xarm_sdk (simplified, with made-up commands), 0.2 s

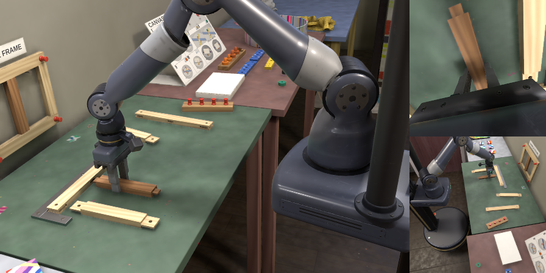R 531 243 17, 0 0 -100, -16 99 0, 30. Base. Camera -142 884 615, 48 -74 -47, -85 -52 -5
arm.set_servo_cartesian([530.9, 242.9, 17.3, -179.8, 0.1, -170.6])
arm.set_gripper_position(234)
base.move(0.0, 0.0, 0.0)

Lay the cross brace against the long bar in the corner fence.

arm.set_servo_cartesian([536.2, 244.2, 14.4, -179.8, 0.1, -170.6])
arm.set_gripper_position(6)
base.move(-0.2, -0.2, 0.0)
